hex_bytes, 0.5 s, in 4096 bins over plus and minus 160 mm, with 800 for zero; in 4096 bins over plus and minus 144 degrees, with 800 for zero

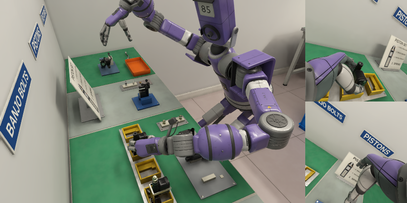R -173 309 891, 0 100 0, -94 0 -34, 96, tips 15 -12 123, 21 106 124, 4 106 125, -13 107 122. L -76 608 559, -29 57 77, 93 -2 37, 47, tips 15 -14 124, 24 -75 125, 7 -77 125, -10 -43 56. Base. Camera 1491, -2 59 80, 100 4 0

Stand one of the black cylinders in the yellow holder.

8008008008008008000008008008008008008008008008008008008007CC7FC81E8008008007F17DC96984381374482480673F830800800800800800800
